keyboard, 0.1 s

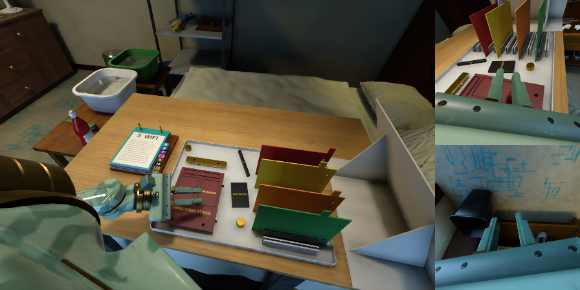R 314 905 -397, 38 91 -18, 4 18 98, 30. L -55 484 277, 93 30 21, 9 37 -92, 15. Base. Head 39 46. Camera 1361, 0 72 70, 100 0 0

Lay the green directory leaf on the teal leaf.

L> d16 r1 s7 k4 e3 l3
